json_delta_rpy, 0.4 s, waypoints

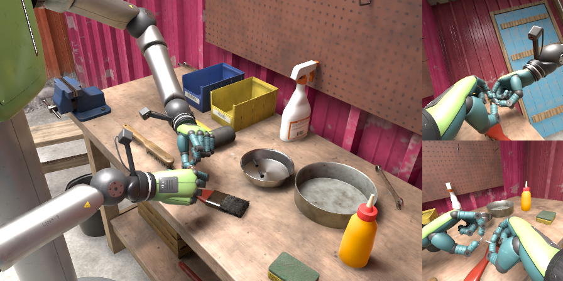R 465 -1 66, 23 74 -63, 97 -11 23, 0, tips 17 37 106, 19 52 108, 6 44 68, -10 41 61, -21 40 55. L 458 15 86, 16 -79 -59, -50 45 -74, 6, tips 18 -31 107, 18 -61 108, 6 -44 68, -10 -41 61, -21 -40 55. Camera 570 -672 636, -8 83 -56, 100 10 0

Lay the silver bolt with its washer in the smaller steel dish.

{"right": {"position": {"x": -0.1, "y": 0.1, "z": 0.1}, "thumb": {"thumb_x": 0.4, "thumb_y": 2.1, "thumb_z": -1.0}, "index": {"index_x": 0.3, "index_y": -2.3, "index_z": -1.7}, "middle": {"middle_x": -0.1, "middle_y": 0.0, "middle_z": 0.2}, "ring": {"ring_x": -0.1, "ring_y": 0.0, "ring_z": 0.0}, "little": {"little_x": 0.3, "little_y": 0.0, "little_z": 0.0}}, "left": {"position": {"x": 0.5, "y": -6.9, "z": -4.7}, "rotation": {"roll": -1.6, "pitch": -1.8, "yaw": 2.4}, "grip": 0.02, "thumb": {"thumb_x": 0.2, "thumb_y": -1.8, "thumb_z": -1.1}, "index": {"index_x": 1.0, "index_y": 3.2, "index_z": -1.1}, "middle": {"middle_x": -0.1, "middle_y": 0.0, "middle_z": 0.4}, "ring": {"ring_x": -0.1, "ring_y": 0.3, "ring_z": 0.3}, "little": {"little_x": 0.3, "little_y": 0.5, "little_z": 0.3}}}
